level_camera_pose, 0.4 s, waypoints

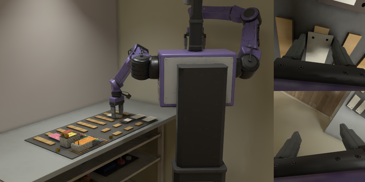R 337 217 1935, 0 100 0, -100 0 -1, 94. L -134 651 2024, 0 100 0, -59 0 -81, 64. Base. Camera 678, 0 24 97, 100 1 0
R584554734500600500400500499094 L466663756500600500441500419064 B500500500

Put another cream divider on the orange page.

L466663756500600500441500419047
